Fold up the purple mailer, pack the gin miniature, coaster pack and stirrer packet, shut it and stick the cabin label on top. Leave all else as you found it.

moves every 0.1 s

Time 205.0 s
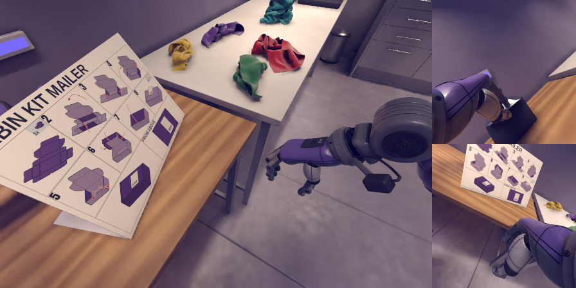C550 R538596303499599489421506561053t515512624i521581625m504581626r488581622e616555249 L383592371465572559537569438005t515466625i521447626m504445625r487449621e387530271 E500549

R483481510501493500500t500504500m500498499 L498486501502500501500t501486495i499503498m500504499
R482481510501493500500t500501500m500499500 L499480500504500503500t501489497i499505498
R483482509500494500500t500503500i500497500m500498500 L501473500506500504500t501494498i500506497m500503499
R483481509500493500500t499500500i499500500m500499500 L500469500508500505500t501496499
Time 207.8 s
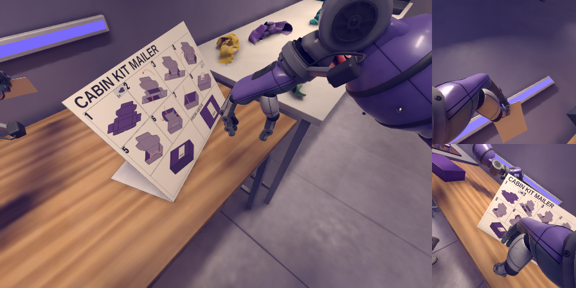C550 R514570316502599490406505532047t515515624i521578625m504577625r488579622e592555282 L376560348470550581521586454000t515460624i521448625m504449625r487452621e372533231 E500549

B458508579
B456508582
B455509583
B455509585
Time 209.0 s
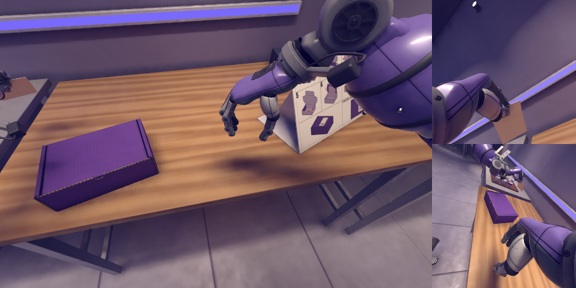C550 R514570316502599490406505532047t515515624i521578625m504577625r488579622e592555282 L376560348470550581521587455000t515460624i521448625m504449624r487452621e372533231 E500549

B486504527
B492502515
hold
hold
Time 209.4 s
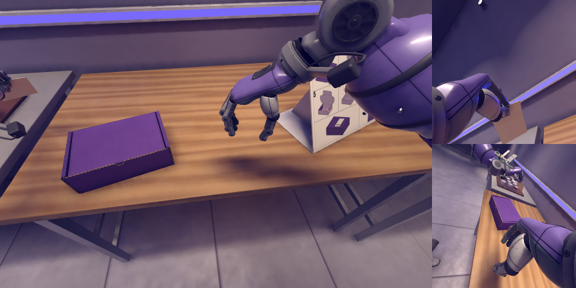C550 R514570316502600490406505532047t515515624i521578625m504577625r488579622e593555282 L376560348470550581521587455000t515460624i521448625m504449624r487453621e372533231 E500549

hold
hold
hold
hold
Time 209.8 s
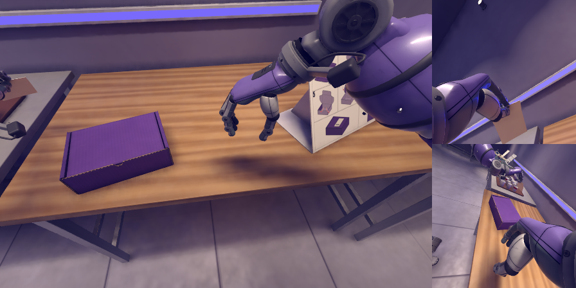C550 R514570316502600490406505532047t515515624i521578625m504577625r488579622e592555282 L376560348470550581521587454000t515460624i521448625m504449624r487453621e372533231 E500549

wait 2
L501500500
L503501499
L505502498499501500500
L507503497499502500500
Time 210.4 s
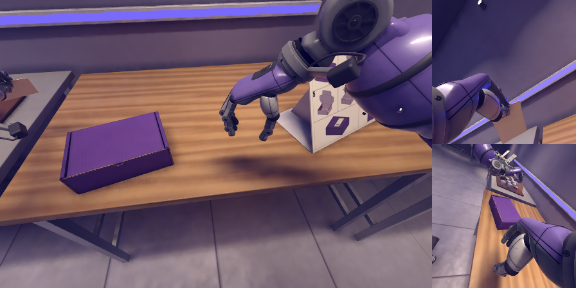C550 R514570316502600490406505532047t515515624i521578625m504577625r488579622e592555282 L377561348470550581521586454000t515460624i521448625m504449624r487453621e372533231 E500549

L510503496499502500500
L513504495499502500500
L516504495498503500500
L518505495498503500500e500504497
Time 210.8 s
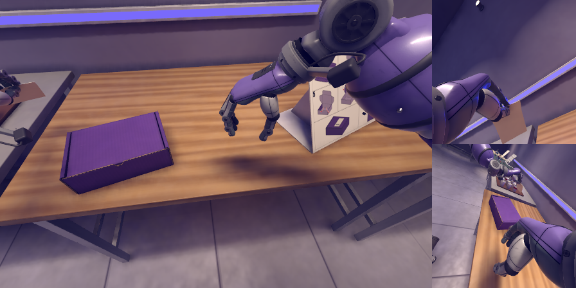C550 R514570316502600490406505532047t515515624i521578625m504577625r488579622e592555282 L382562346473552581519585452000t515460624i521448625m504449624r487453621e372534229 E500549

L521505494499504499500e501502499
L524506493499504499500e501501500
L526505493499505499500e501498502
L530506493498506499500e500499503
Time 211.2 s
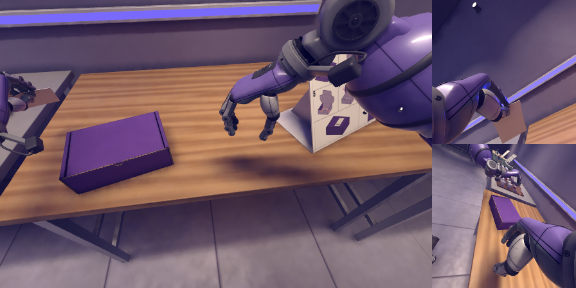C550 R514569316502599490406505532047t515515624i521578625m504577625r488579622e592555282 L392564343478554582517584449000t515460624i521448625m504449624r487453621e372534229 E500549

L531505494498506498500e500497505
L534505493498507498500e500495508
L536503493499507499500e500492510
L536502493499508499500e502531493
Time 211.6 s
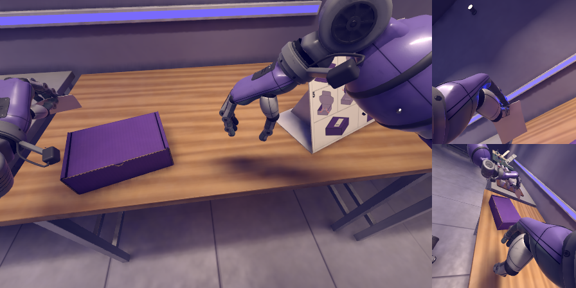C550 R514570316502600490406505532047t515515624i521578625m504577625r488579622e592555282 L406567340487556582514583446000t515460624i521448625m504449624r487453621e372533233 E500549

L537502493499508499500e500506506
L539501491499509498500
L545498490499510498500
L538497491500509499500
